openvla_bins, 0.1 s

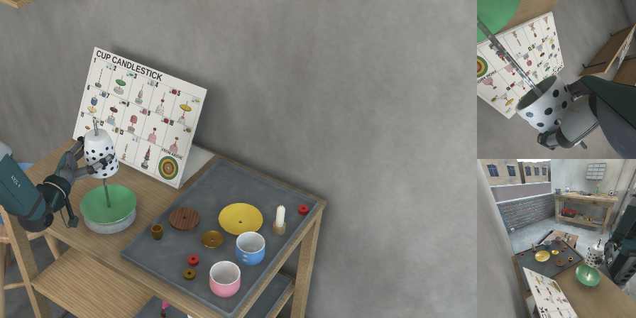R -338 -23 1408, 84 -47 26, -51 -56 65, 64, tips 15 11 124, 22 93 127, 4 85 125. Base. Camera 1121, 3 -77 -64

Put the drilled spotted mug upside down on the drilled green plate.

128 139 137 127 126 131 131 128 126 129 128 128 128 128 128 128 128 128 128
